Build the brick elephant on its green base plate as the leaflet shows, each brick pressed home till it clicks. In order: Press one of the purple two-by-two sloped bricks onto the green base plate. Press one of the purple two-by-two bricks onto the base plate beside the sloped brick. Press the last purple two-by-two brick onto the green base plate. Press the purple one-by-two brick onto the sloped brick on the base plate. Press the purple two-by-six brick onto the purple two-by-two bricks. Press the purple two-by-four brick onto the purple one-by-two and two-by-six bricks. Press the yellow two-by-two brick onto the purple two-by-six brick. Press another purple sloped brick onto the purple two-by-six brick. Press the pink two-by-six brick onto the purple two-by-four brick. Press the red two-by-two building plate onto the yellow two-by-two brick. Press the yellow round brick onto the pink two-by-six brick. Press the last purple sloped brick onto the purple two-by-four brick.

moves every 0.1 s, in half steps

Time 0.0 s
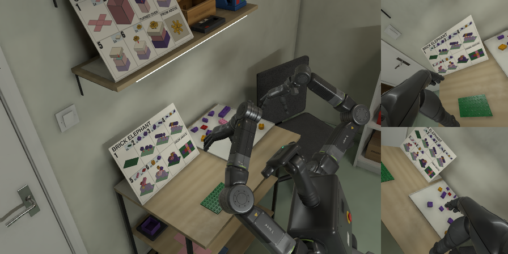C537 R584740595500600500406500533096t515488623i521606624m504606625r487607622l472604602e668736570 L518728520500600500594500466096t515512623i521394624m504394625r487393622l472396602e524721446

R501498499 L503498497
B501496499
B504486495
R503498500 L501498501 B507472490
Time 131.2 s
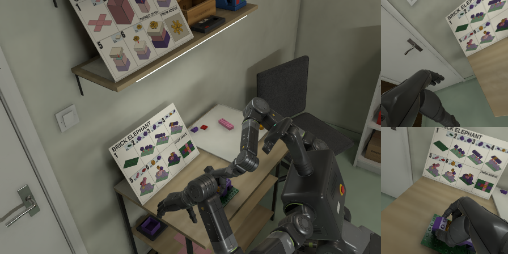C537 R508784513476593471424500565015t517526624i516566625m507545563r490542556l478541551e562731585 L475743451500600500591500458096t515512623i521394624m504394625r487393622l472396602e525753398

R503494501
hold
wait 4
R504498502
hold
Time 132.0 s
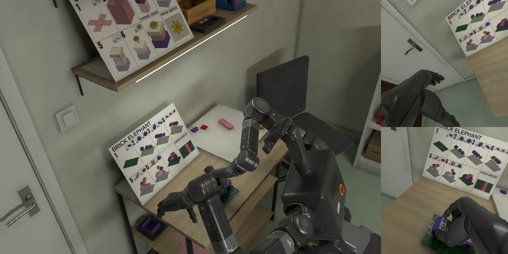C537 R508784513476593471424500565015t517526624i516566625m507545563r490542556l478541551e562731585 L475743451500600500591500458096t515512623i521394624m504394625r487393622l472396602e525753398

Rt500524492
hold
hold
R502500503500502500500
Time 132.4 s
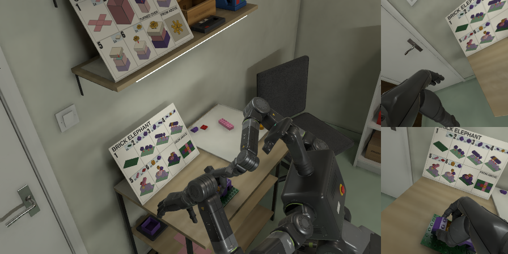C537 R508784513476593471424500565015t516526624i516567625m507545563r490542556l478541551e562731585 L475743451500600500591500458096t515512623i521394624m504394625r487393622l472396602e525753398

R500504504
R502504503500502500500
R501504502
R503502501
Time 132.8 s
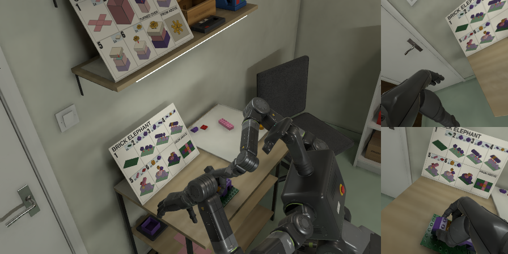C537 R508785513475593472425500566015t516526624i516567625m507545563r490542556l478541551e562731585 L475743451500600500591500458096t515512623i521394624m504394625r487393622l472396602e525753398

R503506501
R503512501
R503520501e496504498
R503522501
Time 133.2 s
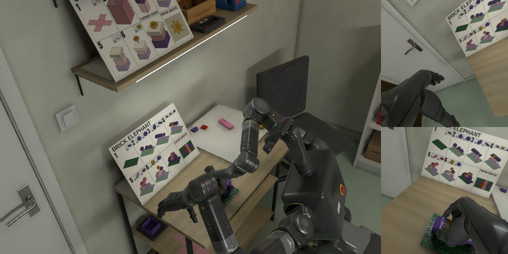C537 R508787513475592471425500566015t516526624i516567625m507545563r490542556l478541551e562732585 L475743451500600500591500458096t515512623i521394624m504394625r487393622l472396602e525753398

R502518499
hold
R502514499
R503508501
R503504501
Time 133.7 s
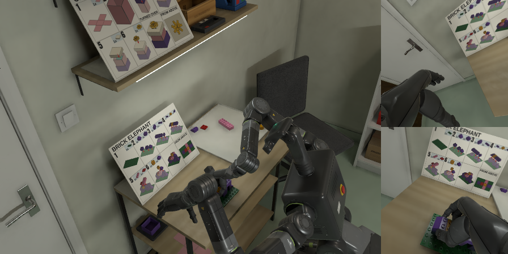C537 R508787513475592471425500566015t517526624i516566625m507545563r490542556l478541551e562732585 L475743451500600500591500458096t515512623i521394624m504394625r487393622l472396602e525753398

R502502499
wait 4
R503500501t500512497i501487497
R503498501t501500500i500499500
Rt500499500i500501500
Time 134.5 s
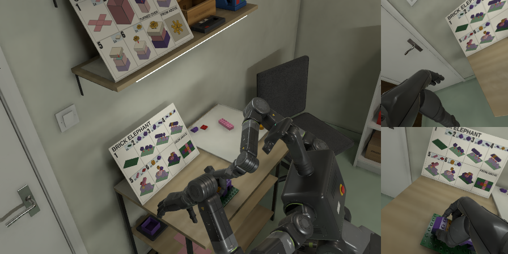C537 R508786513475593472425500566017t516525624i516568626m507545563r490542556l478541551e562731585 L475743451500600500591500458096t515512623i521394624m504394625r487393622l472396602e525753398

R503498501t500499500i500501500
R503496501t500499500i501502500
R503490501t500498500i500502500
R503472501500498500500t500492500i500508500m500499504r500500503l500500502
R503454505502496499500t499493500m500499506r500499504l500499503
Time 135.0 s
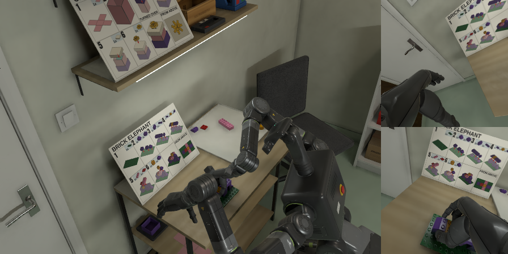C537 R508786513476593472424500566020t516523624i516570626m507545563r490542556l478541551e562731585 L475743451500600500591500458096t515512623i521394624m504394625r487393622l472396602e525753398

R505444534503488498500t499495500i499505500m500500506r501497504l501498506
R511450568505480497500t499499500m499500506r500499505
R514466607506472494500m499499505l500500503e559512612
R517482628506470494500m500499504r500500504l500500502 L502498503
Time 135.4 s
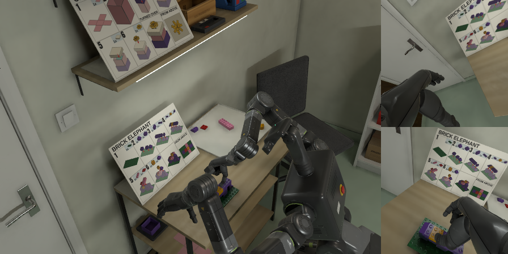C537 R510776524481594472417500556029t515517624i515577626m506544572r490541563l479539557e570730597 L475743451500600500591500458096t515512623i521394624m504394625r487393622l472396602e525753398

R520492640507468496500r500500502l500500502
R522496644508468498500m500500501r500500502
R523498646510466497500e598556608
R523498646511466496500r500500501e599554589
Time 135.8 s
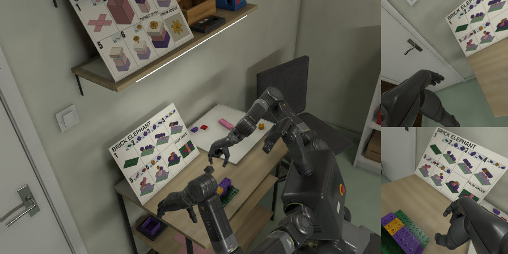C537 R515775551489596473407500537028t515517624i515577626m506543574r490540565l478539559e588740620 L475743451500600500591500458096t515512623i521394624m504394625r487393622l472396602e525753398

R521498647511464496500e598556576
R520498645511464499500e589558560
R520498645511462499500e584552547
R522498644512462500500
